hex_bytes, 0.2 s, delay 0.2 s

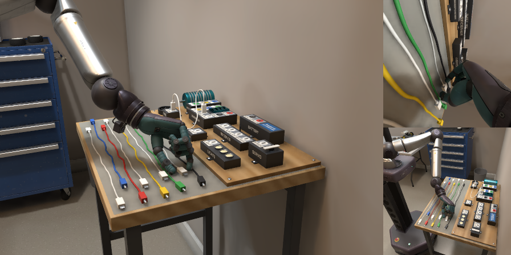R -33 358 727, 31 68 -66, 90 0 43, 14, tips 14 27 124, 14 68 126, 7 44 74, -10 40 66, -21 39 59. Base. Camera 1190, -1 34 94, 100 2 0

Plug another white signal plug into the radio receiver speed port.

800800800800800800FFF7FF8118028037EC80A800800800800800800800800800800800800
